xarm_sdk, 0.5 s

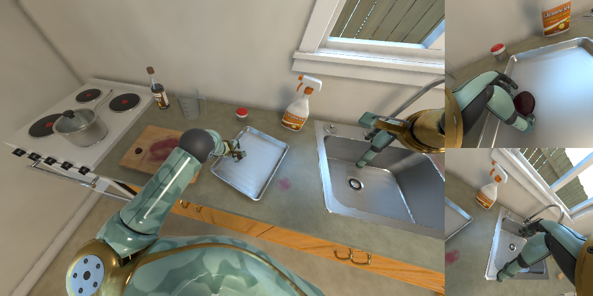R 408 -257 304, 1 0 -100, 89 -45 0, 81, tips 13 -10 103, 18 89 104, 3 90 105. L 516 44 18, 4 -39 -92, -99 -15 2, 41, tips 13 -2 98, 13 -76 99, 5 -37 62. Camera 128 16 588, 57 15 -81, 26 -97 0
right.set_servo_cartesian([408.0, -256.6, 304.1, 179.8, -0.2, 63.1])
right.set_gripper_position(850)
right.move_thumb(12.6, -10.3, 103.3)
right.move_index(17.8, 89.0, 104.3)
right.move_middle(3.4, 89.6, 105.3)
left.set_servo_cartesian([515.7, 43.8, 17.6, 178.7, -23.1, -80.7])
left.set_gripper_position(435)
left.move_thumb(13.2, -2.5, 98.5)
left.move_index(12.9, -75.7, 98.9)
left.move_middle(5.3, -36.9, 62.3)

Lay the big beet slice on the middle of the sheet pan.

right.set_servo_cartesian([408.0, -256.5, 304.3, 179.8, -0.2, 63.1])
left.set_servo_cartesian([515.9, 43.8, 9.6, 178.8, -23.1, -80.7])
left.move_thumb(13.1, -2.9, 98.1)
left.move_index(12.9, -75.9, 98.7)
left.move_middle(5.3, -36.6, 62.2)
